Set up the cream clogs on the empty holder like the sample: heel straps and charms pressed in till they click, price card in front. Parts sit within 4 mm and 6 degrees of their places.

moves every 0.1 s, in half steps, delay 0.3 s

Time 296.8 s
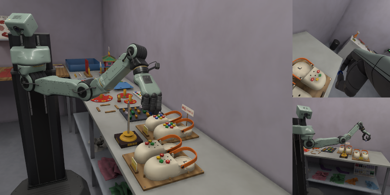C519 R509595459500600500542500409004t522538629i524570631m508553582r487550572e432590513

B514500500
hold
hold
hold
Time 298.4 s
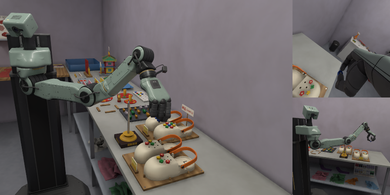C519 R515600450500600500548500412004t522538629i524570631m508553582r487550572e437599505

R523590538502466500500
R521594535502468500500
R519594528500474500500
R514588521500482500500
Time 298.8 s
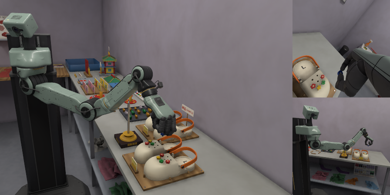C519 R521620458500600499569499428004t522538629i524570631m508553582r487550572e435617507

R508576512502490498500
R503560505502496498500
R500542500500498500500
R500520500
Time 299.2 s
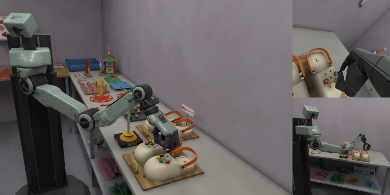C519 R525640464499600499581500441004t522538629i524570631m508553582r487550572e432630509

hold
R498498500
hold
hold
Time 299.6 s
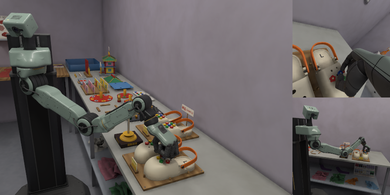C519 R525648464500600500582500443004t522538629i524570631m508553582r487550572e431633510

hold
hold
hold
R500498500
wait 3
R502502502500500498500
R501504504
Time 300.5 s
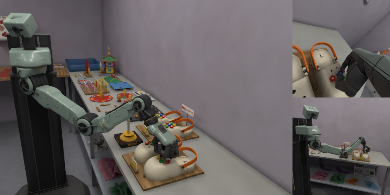C519 R525647464500600500582500442004t522538629i524570631m508553582r487550572e431633510

hold
R500502500
R500508500
R500512500
hold
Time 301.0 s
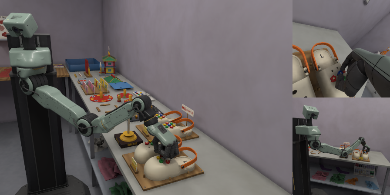C519 R525648464501600500582499442004t522538629i524570631m508553582r487550572e430634510

hold
Rt499503499i501496499
hold
hold
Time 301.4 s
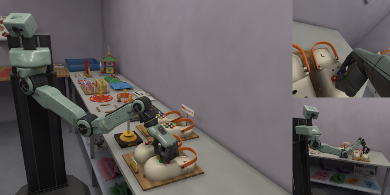C519 R525650464501600500582500442004t522538629i524570631m508553582r487550572e430635510

hold
Rt500502499i500498499
Rt500501500i500499500
Rt500499500i500501500
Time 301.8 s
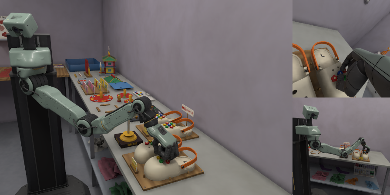C519 R525650464501600500582500442004t521538629i525569631m508553582r487550572e430635510

hold
Rt500498500i500502500
Rt500497500i499506500m500500503r500499502
Rt501496500i499507499m500499505r500499505
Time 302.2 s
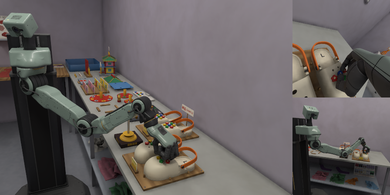C519 R525650464501600500582500442004t521538629i525570632m508553582r487550572e430635510

Rt501498500i499505499m500500506r500499505
R500494500t501500500r500500504
R500466502t501499500i500503500m500500503r500500503
R502436502t500499500
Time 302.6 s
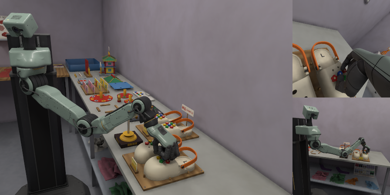C519 R525650464501600500582500442011t521534629i524576631m508552585r487548576e430635510

R511412508i500502500
R518404514
R526406520
R530414523
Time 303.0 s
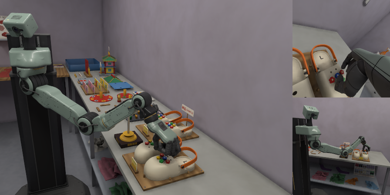C519 R526640465501600500582500442013t522533629i524579631m508552589r487548580e433627509

R528430522
R525450519
R514474509
hold
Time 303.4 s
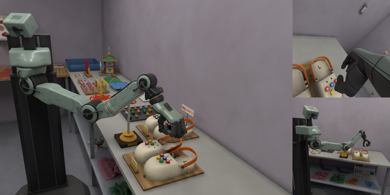C519 R532620469500600500582500442013t522533629i523579631m508552589r487548580e439609511

R500500500
hold
hold
B498500505
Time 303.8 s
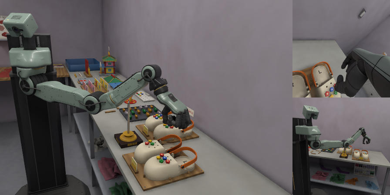C519 R534615471500600500582500442013t522533629i523579631m508552589r487548580e440604512

B495500513
B491500522
B488500530
R501498504 B485499538
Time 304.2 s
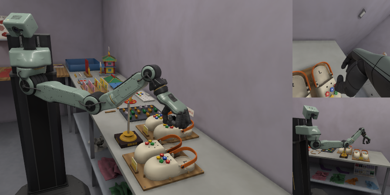C519 R535615473501600500582500443013t522533629i523579631m508552589r487548580e440605515

B483499545
R499500504 B480499550
B478499555
R500498502 B476499559
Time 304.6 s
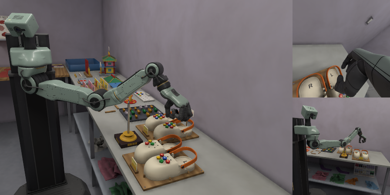C519 R541615500501600500588500452013t522533629i523579631m508552589r487548580e443604533

R500498502 B475499562
B475498564
B475498565
B475498561
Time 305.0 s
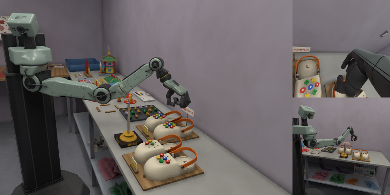C519 R545615546500600500595500468013t522533629i523579631m508552589r487548580e442605562

B476499558
B478499555
B480499552
B482499546
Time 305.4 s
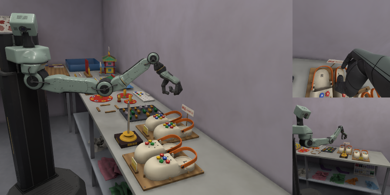C519 R540615597500600500599500488013t522533629i523579631m508552589r487548580e436605592

B484499539
B487499532
R501500496 B491499523
R501500494 B494500514
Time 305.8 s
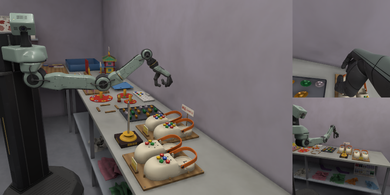C519 R529615636500600500600500503013t522533629i523579631m508552589r487548580e428605613

R504500493 B497500507
B500500508
B501500518
R499500504 B500500532
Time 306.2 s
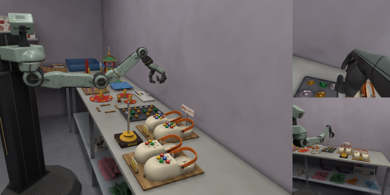C519 R522615650501600500600499509013t522533629i523579631m508552589r487548580e424605620

R496500507 B500500543
B500500550
R500500502 B500500555
B500500555
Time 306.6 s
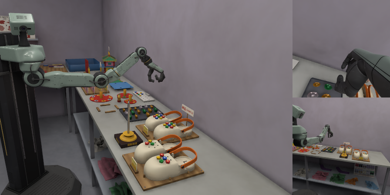C519 R519615665500600501599500516013t522533629i523579631m508552589r487548580e422605630

B500500552
B500500546
B500500538
R501500496 B500500526
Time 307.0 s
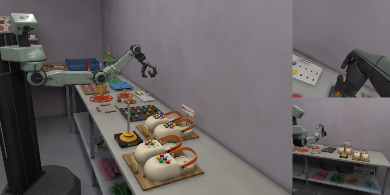C519 R504615699500600500595500532013t522533629i523579631m508552589r487548580e414605649

B500500512
R503500495
hold
hold
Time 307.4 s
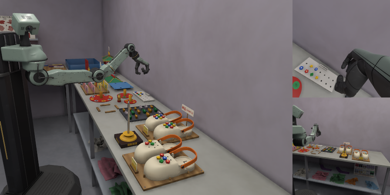C519 R492615719501600500591499542013t522533629i523579631m508552589r487548580e409605657

hold
R498530510
R498560520
R498580528
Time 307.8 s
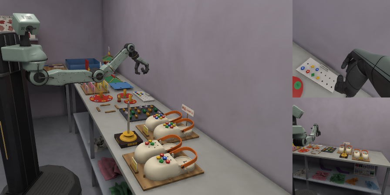C519 R493615718500600500591500542013t522533629i523579631m508552589r487548580e410605657

R496584530
R496586528
R496586528
R497588524
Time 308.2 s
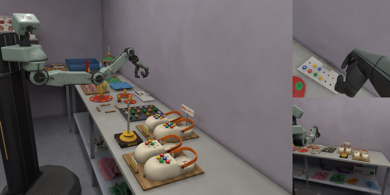C519 R492629723500600500591500542013t522533629i523579631m508552589r487548580e407613658

R496586520
R498578512
R499566506
R500550502
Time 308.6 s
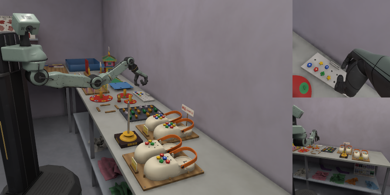C519 R491648729500600500591500542013t522533629i523579631m508552589r487548580e404621659

R500532502
R500516500
hold
hold
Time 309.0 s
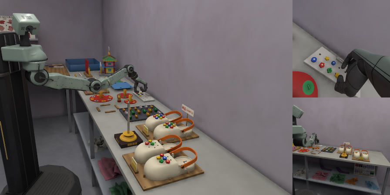C519 R491662730500600500591500542013t522533629i523579631m508552589r487548580e403626658

hold
R500500500
hold
R500500500
R500506500
R500514500500498500500
R500518498
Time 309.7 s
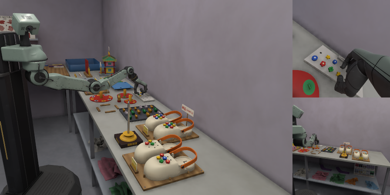C519 R491663730500600500591500542013t522533629i523579631m508552589r487548580e402627658

R500516498
R498510500
R498504500
hold
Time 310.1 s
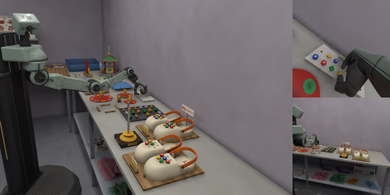C519 R491666730500600500590500543013t522533629i523579631m508552589r487548580e402628658

Rt500502500i500498500
Rt500505500i500495500
Ri500495500
Ri500495500
Ri501495500
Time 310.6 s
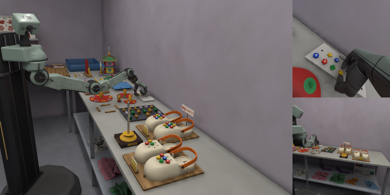C519 R491667730500600500590500543012t522534629i523578631m508552589r487548580e402629658

Rt500501500i501495500
Rt500499500i500498500
Rt500500498i500498498m500500499r500500499
R500500500t501502498i501497498m500500496r500500496
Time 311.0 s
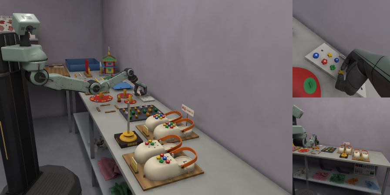C519 R491667730500600500590500543005t522538629i524572631m508552589r487548580e402629658

R500492500
R500482500t501504499i501496499m500500496r500500496
R500472500i500496499m500500496r500500497
R500468500t500505499m500500496r500500497
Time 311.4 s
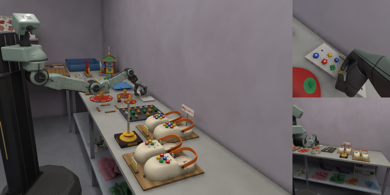C519 R491667730500600500590500543006t522537628i524571630m508552587r487548577e402629658

R500478500m500500496r500500497
R500492500
Ri501496498m500501497r500501497
hold
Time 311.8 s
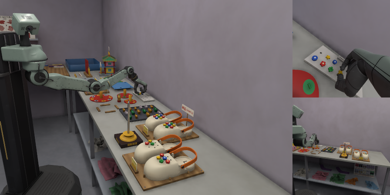C519 R491661730500600500590499543005t522537629i524571631m508552582r487549573e403626658

R498496498500498500500
R496484491500488500500m500500499r500502499
R492470482500476500500
R489458475500470500500
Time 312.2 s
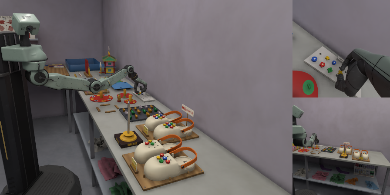C519 R491661730500600500590500543006t522537629i524571631m508553578r487549570e403626658

R487454475500466502500
R487454475500462502500
R487452473500462502500
R487452473500464502500
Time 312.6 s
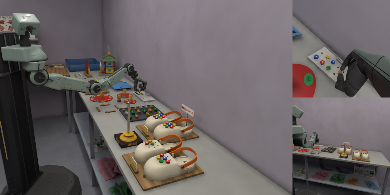C519 R489653726501600500581499559005t522537629i524571631m508553578r487551569e405629654

R487452473500464502500
R485452472500462502500
R485452472500462502500
R487452473500464502500
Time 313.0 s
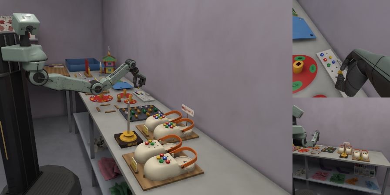C519 R486643720501600500561500579005t522537629i524571631m508553578r487551569e410626650

R487450473500464502500
R487452475500464502500
R489456475500466500500
R490464479500472500500
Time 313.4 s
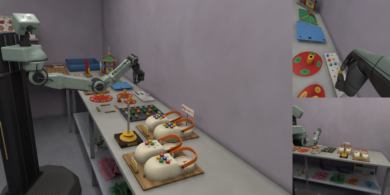C519 R483633714501600500536500593005t522537629i524571631m508553578r487551569e414619646

R491472484500480502500
R495486493500488502500
hold
R500500500
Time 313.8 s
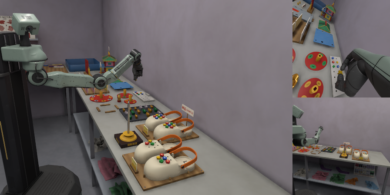C519 R481624709501600500513500599005t522537629i524571631m508553578r487551569e418611643

hold
hold
B501500497
B502500491
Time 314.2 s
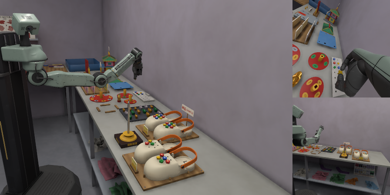C519 R480622709500600500510500600005t522537629i524571631m508553578r487551569e418610643

B503500484
B504500477
R500500498 B506500471
R500500498 B507500465
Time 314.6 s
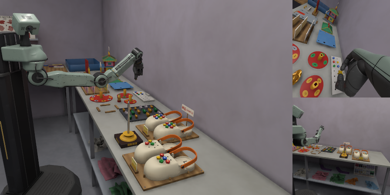C519 R484622704501600500512500599005t522537629i524571631m508553578r487551569e420610640

B508500459
R501500496 B509500454
B510500450
B511499446
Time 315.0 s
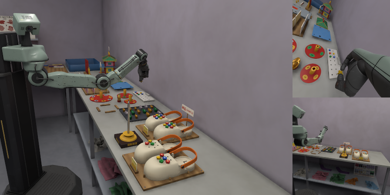C519 R497622685500600500523500597005t522537629i524571631m508553578r487551569e427610628

B512499442
B512499440
B512499438
R500498500 B513499435
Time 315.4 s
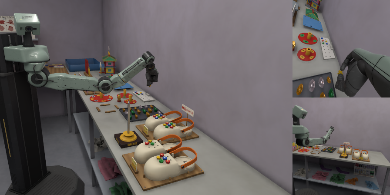C519 R514622651500600500539500592005t522537629i524571631m508553578r487551569e435610606

R500498498 B513499434
B513499433
B513499433
B513499434
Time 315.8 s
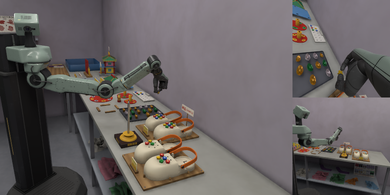C519 R527622607500600500556500583005t522538629i524571631m508553578r487551569e440610580

B513499436
B513499438
B512499441
B511499444
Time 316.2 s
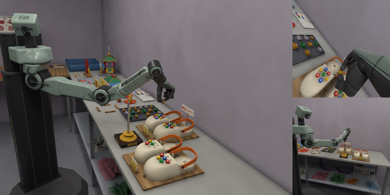C519 R530622561500600500572500569005t522538629i524571631m508553578r487551569e440610552

B510499448
R500500502 B510499452
R500500502 B509499457
B508499462
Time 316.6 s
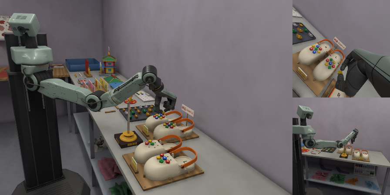C519 R525622522500600500583500555005t522538629i524571631m508553578r487551569e435610529

B506499468
R500498502 B505500474
R501498504 B504500480
B503500486
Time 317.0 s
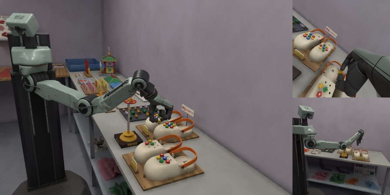C519 R518622495500600500589500545005t522538629i524571631m508553578r487551569e429610514

R502500502 B501500492
hold
hold
hold
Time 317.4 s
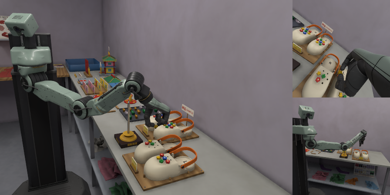C519 R515622486500600500591500541005t522538629i524571631m508553578r487551569e427610508

hold
R501528504
R502556509
R505572507500498500500
